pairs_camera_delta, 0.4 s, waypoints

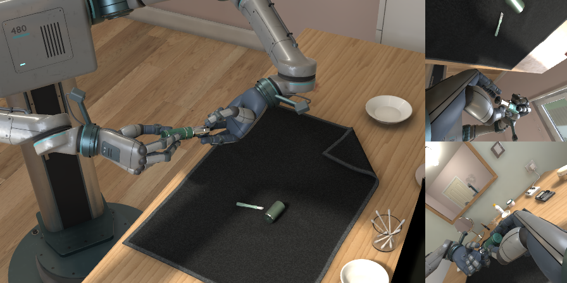R -81 -11 1236, 84 -25 49, 53 59 -60, 16, tips 15 33 122, 24 64 123, 6 63 123, -8 29 64, -17 30 57. L -9 -23 1282, -82 16 -55, 29 -71 -64, 26, tips 15 -27 122, 23 -68 124, 6 -69 123, -8 -31 78, -18 -33 71. Camera 961, -5 -77 -63

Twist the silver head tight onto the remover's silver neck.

R: position x=+0 y=+0 z=+0 grip=-15 thumb thumb_x=+1 thumb_y=+13 thumb_z=-5 index index_x=-1 index_y=-6 index_z=-1 middle middle_x=+0 middle_y=-8 middle_z=-3 ring ring_x=-1 ring_y=+0 ring_z=+0 little little_x=+0 little_y=+0 little_z=+1 | L: position x=-1 y=-1 z=-2 grip=-11 thumb thumb_x=+1 thumb_y=-5 thumb_z=-1 index index_x=+0 index_y=+7 index_z=-1 middle middle_x=+0 middle_y=+4 middle_z=-1 ring ring_x=+0 ring_y=+0 ring_z=+0 little little_x=+0 little_y=+0 little_z=+1
